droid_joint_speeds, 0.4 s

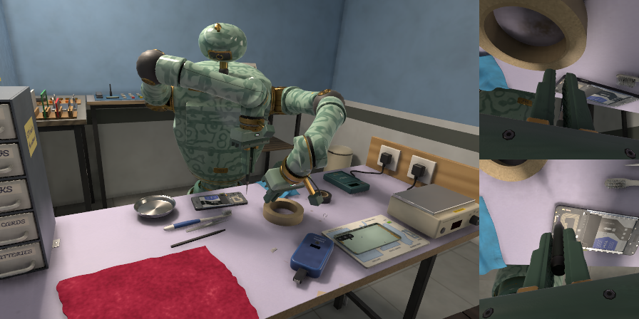R joints 133 -2 -107 82 -91 92 -167, 514 68 112, 1 -1 -100, 61 -80 1, 11. L joints 118 17 -118 54 -77 117 15, 586 125 58, -52 -25 -81, 42 -91 1, 10. Torso joints 141. Base. Camera 1282 -34 419, -94 9 -34, 8 100 5

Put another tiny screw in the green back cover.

[0.00, 0.00, 0.00, 0.00, 0.00, 0.00, 0.00, 1.00, -0.16, 0.04, 0.18, 0.43, 0.17, -0.29, 0.44, 0.91, 0.000, 0.000, 0.000, 0.000]
